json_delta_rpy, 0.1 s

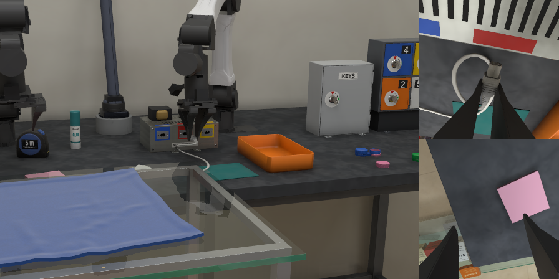R 397 -294 921, -9 4 -100, 3 100 3, 75. L 301 131 852, 19 -2 -98, 2 100 -1, 16. Camera 1872 -383 1263, -91 32 -25, 33 94 2

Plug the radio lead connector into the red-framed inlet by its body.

{"left": {"position": {"x": -1.8, "y": 0.2, "z": -0.2}, "rotation": {"roll": 0.0, "pitch": 0.3, "yaw": 0.4}, "grip": 0.08}}
